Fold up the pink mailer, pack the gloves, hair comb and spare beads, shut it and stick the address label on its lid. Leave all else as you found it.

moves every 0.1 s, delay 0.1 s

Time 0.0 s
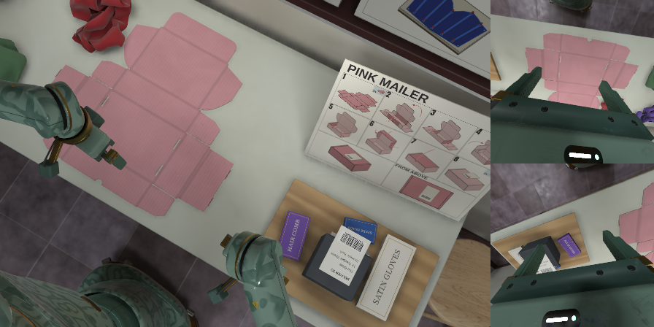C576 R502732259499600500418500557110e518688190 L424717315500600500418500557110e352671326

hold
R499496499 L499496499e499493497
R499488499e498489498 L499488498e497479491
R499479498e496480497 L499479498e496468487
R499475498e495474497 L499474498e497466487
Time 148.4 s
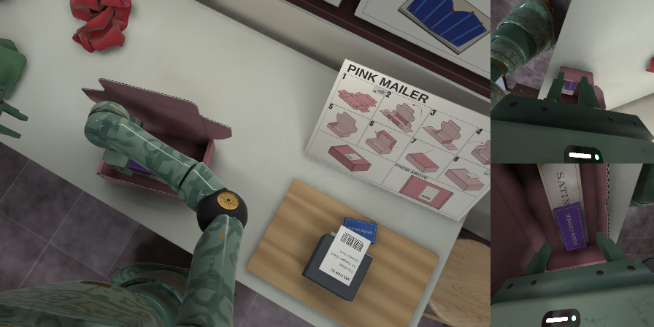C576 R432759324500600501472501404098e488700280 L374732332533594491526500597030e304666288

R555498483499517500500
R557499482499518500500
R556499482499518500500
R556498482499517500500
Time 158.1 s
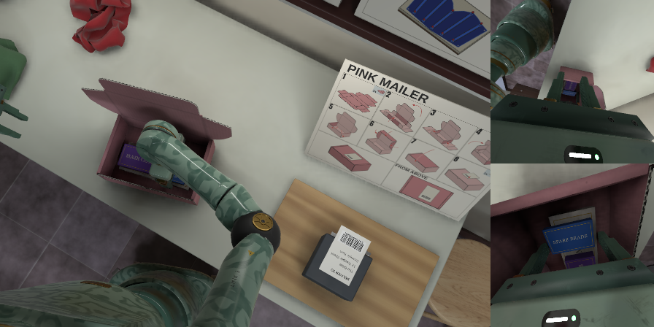C576 R453775320500600500474500403094e503706271 L375732332533594491526500597030e304666288

R504455497500500501460 L501499500500500499500
R517470490502500507460 L507499506499500495500
R532487483503500514460 L513498513498500491500
R541494481504500518472 L518498516497500489500
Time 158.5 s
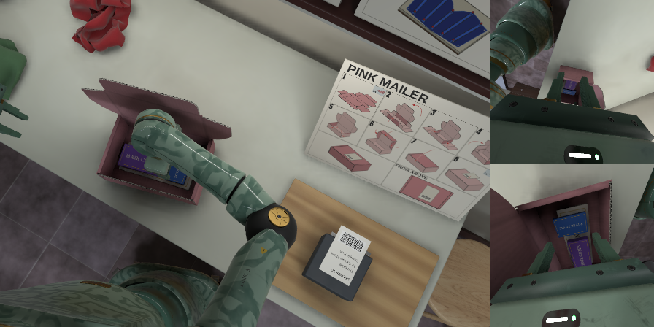C576 R455758319496600502474501403058e512699272 L375732333536593490526500597030e305667288

R544491483504500519500 L518498516497500489500
R543487487504500519500 L517498517497500488500
R542484492504500518500 L516498517497500488500
R541481498505500518500 L516498517497500488500
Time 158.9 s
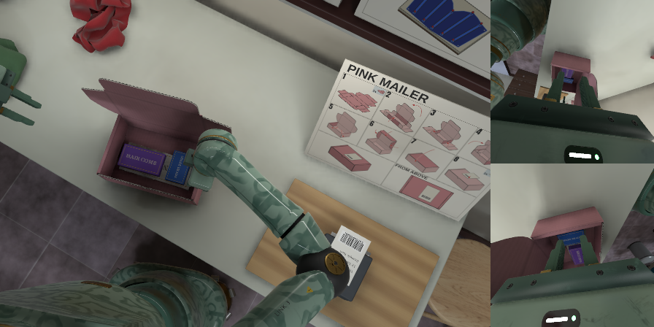C576 R472754312470595508474500404030e534700252 L383731340550585486526501596030e310671292

R540479503505500519500e522492466 L517497516498500488500
R537476510505500519500 L517498516498500488500
R532473516505500519500 L516498517497500488500
R525472524505500518500 L516498517497499488500
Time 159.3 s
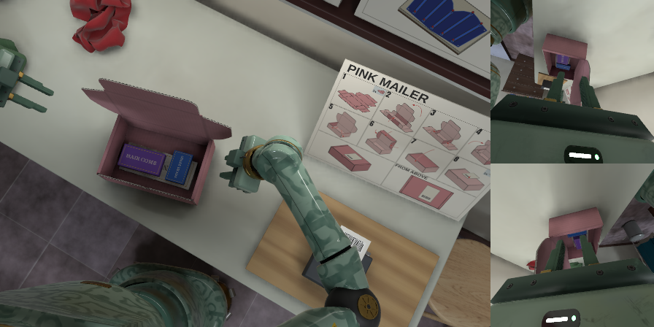C576 R489745313447583514474500403030e543696238 L390731347564575482527500596030e317676296

R519472529505500518500 L516499517497499488500e523519508
R510473534505499518500 L516498517498500489500e527521508
R504477534504500517500 L515499515498500490500e529519508
R500486523503500511500 L510499509498500493500
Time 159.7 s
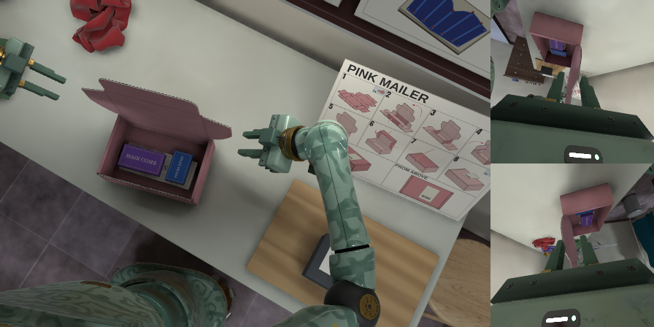C576 R497734325427565520474500403030e542696242 L396730354575562479527500596030e327683300

R499494509 L504500503
hold
hold
hold
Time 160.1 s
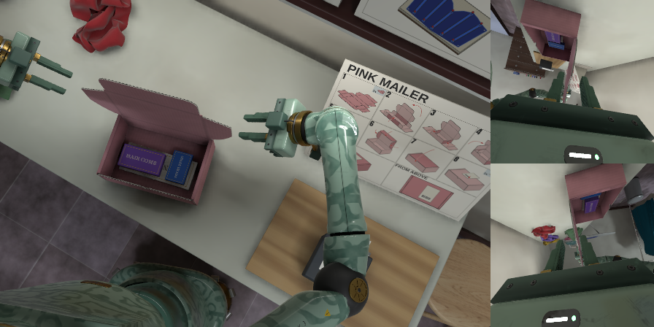C576 R497730331421557521474500403030e538697247 L399730357579557478527500596030e332686301

hold
hold
R501501499
hold
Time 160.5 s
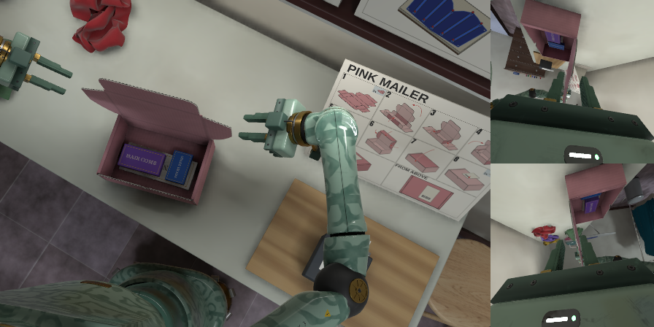C576 R497730331421558521474500403030e539697247 L399730357579557478527500596030e332686301

R500500500
hold
hold
R479508504 L521506494e507511499
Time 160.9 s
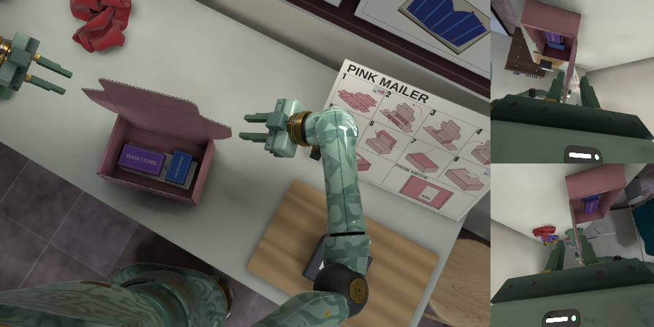C576 R498731331421558521474500403030e538697247 L399730357579557478527500596030e332686301

R458517508500500500484 L541514490500500500483e516520497
R452520509 L546518488e519521498
R461516508500502500479 L537515490500498500487
R477509503500508500500 L522509492501492500500
